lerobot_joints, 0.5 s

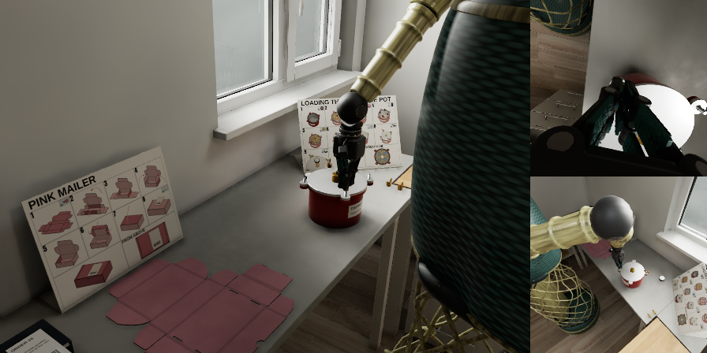R joints 115 27 34 122 -92 -42 -23, 581 -130 184, 0 0 -100, 96 29 0, 3. Torso joints 837. Base. Camera -343 756 810, 76 -49 -44, -54 -84 0
{"j1.pos": 114.7, "j2.pos": 27.4, "j3.pos": 34.0, "j4.pos": 121.6, "j5.pos": -91.8, "j6.pos": -42.1, "j7.pos": -23.2, "grip.pos": 3, "t1.pos": 836.6, "forward.pos": 0.0, "left.pos": 0.0, "turn_left.pos": 0.0}

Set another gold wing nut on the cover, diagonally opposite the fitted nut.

{"j1.pos": 112.8, "j2.pos": 27.1, "j3.pos": 33.7, "j4.pos": 120.8, "j5.pos": -94.0, "j6.pos": -41.5, "j7.pos": -21.6, "grip.pos": 0, "t1.pos": 837.5, "forward.pos": 0.0, "left.pos": 0.0, "turn_left.pos": 0.0}
